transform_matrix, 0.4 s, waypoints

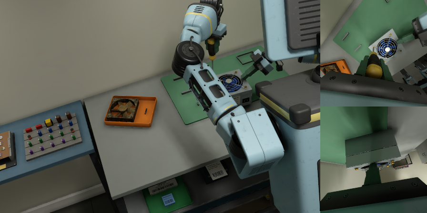R 554 22 113, 2 80 -59, -100 2 0, 0. L 615 145 268, 0 0 -100, -80 -60 0, 31. Base. Camera -572 575 1235, 69 -10 -71, -26 -96 -13
right matrix: -0.014 -1.000 0.019 0.554 -0.593 0.024 0.805 0.022 -0.805 0.001 -0.593 0.113; gripper: 0.000
left matrix: 0.605 -0.796 0.004 0.615 -0.796 -0.605 -0.004 0.145 0.005 -0.001 -1.000 0.268; gripper: 0.031
base: 0.000 0.000 0.000

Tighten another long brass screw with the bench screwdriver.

right matrix: -0.019 -1.000 0.014 0.553 -0.605 0.023 0.796 0.022 -0.796 0.007 -0.605 0.105
left matrix: 0.999 -0.036 0.002 0.617 -0.036 -0.999 -0.007 0.148 0.003 0.007 -1.000 0.268; gripper: 0.000
